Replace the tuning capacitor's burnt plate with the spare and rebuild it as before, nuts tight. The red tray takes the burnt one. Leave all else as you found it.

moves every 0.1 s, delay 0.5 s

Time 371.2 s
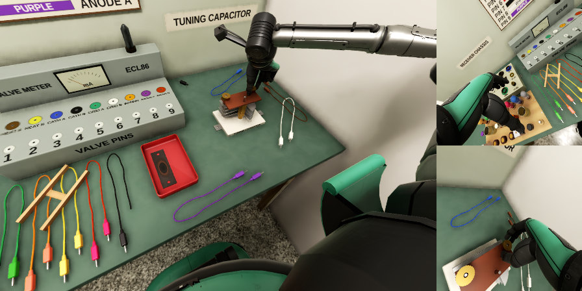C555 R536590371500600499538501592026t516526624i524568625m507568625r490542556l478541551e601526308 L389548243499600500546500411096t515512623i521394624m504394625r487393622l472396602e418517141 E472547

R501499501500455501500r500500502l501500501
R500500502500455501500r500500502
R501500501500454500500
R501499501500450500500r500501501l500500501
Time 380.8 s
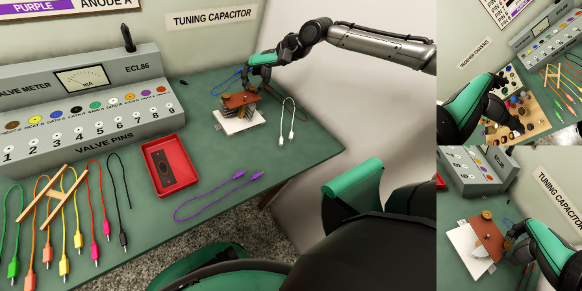C555 R536590371500600500425500566018t515531624i523564625m506565625r490543556l478542551e613531296 L389548243499600500546500411096t515512623i521394624m504394625r487393622l472396602e418517141 E472547

R501500501500562500500
R501500501500564500500e451484539
R501500501499564500500
R501499500499563499500
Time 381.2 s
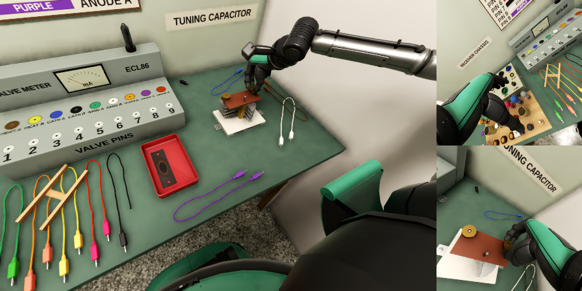C555 R536590371499600500481500598017t514532623i523564625m506565625r490543556l478542551e611531298 L389548243499600500546500411096t515512623i521394624m504394625r487393622l472396602e418517141 E472547

R501499500499558499500t503509498i499496499m500495499
R501500499499550500500t501502500i500499500m500499500e466503515
R501499499500537500500t502500500i500501500m500501500
R501499500500520500500t502499500i500502500m500502500
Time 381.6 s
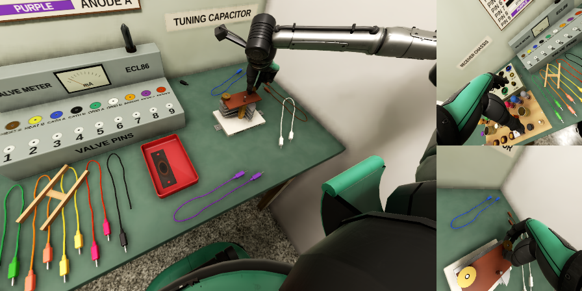C555 R536590371498600501560500580018t514531624i524563625m506564625r490543556l478542551e597525312 L389548243499600500546500411096t515512623i521394624m504394625r487393622l472396602e418517141 E472547

R500500500t502499500i500502500m500503500
Rt502499500i500502500
hold
hold
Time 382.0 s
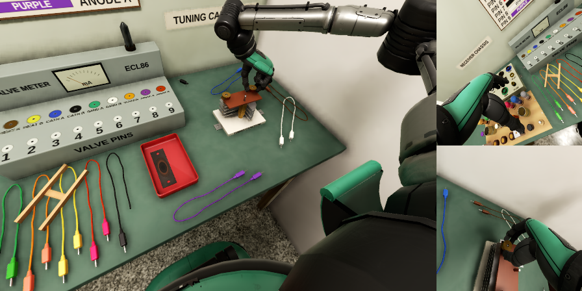C555 R536590371500600500599500513019t512530624i524563625m506564625r490543556l478542551e580524321 L389547243499600500546500411096t515512623i521394624m504394625r487393622l472396602e418517141 E472547

hold
R500489500t500496500i500502500m500503500
R500477500500499500500t500490500i500509500m500509500r500499502l500500503e501485498
R501464496500492500500t501485500i500514500m500514500r500498506l501498505e508476494
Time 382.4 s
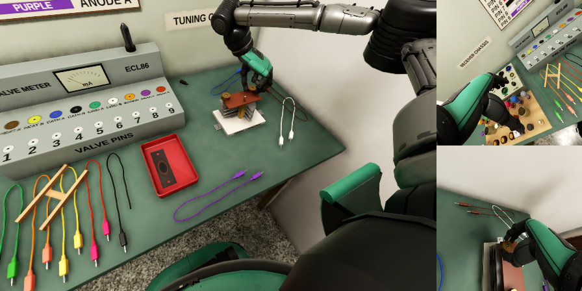C555 R536590371500600500600500496024t514527624i524567625m506567625r490543556l478542551e577525322 L389547243499600500546500411096t515512623i521394624m504394625r487393622l472396602e418517141 E472547

R502457490500483500500t501482500i500518500m500517500r500498504l500499503e517472489
R504458483500471500500t501481500i500518500m500518500r500498506l501498505e529476483 Le500499500
R505463479500463500500t500481500i500518500m500518500r500499505e536485479
R505475477500460499500t500482499i499514501m500518500r500499505e538498478
R504478480500462500500t500487498i499510500m500514500r500500502l500500502e537504477
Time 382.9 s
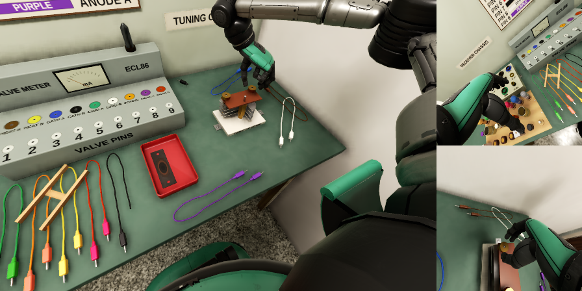C555 R536584371500600500600500497036t514521624i524572625m506573625r490543557l478542553e577523322 L389547243499600500546500411096t515512623i521394624m504394625r487393622l472396602e418517141 E472547

R503486483500469500500i500507499m500508500r500500501e530507480
R503490487500477500500
R502494492500485500500
R501497496500491500500
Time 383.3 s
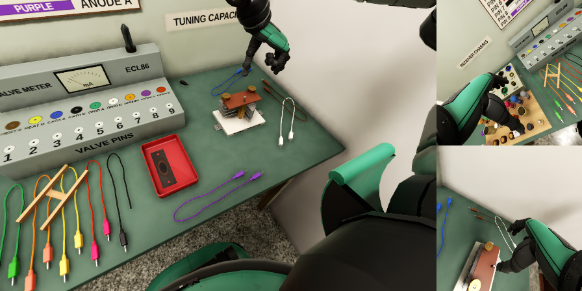C555 R538569365500600501592500538083t515498625i524596625m506596625r490540564l479539558e587514316 L389548243499600500546500411096t515512623i521394624m504394625r487393622l472396602e418517141 E472547

R500499498
hold
R500499500499500500500
hold
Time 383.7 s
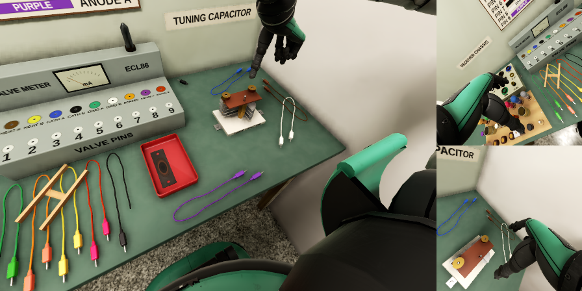C555 R539563358500600501570500572096t515488623i524605625m506606626r490540566l478539560e600516308 L389547243499600500546500411096t515512623i521394624m504394625r487393622l472396602e418517141 E472547

hold
hold
hold
hold
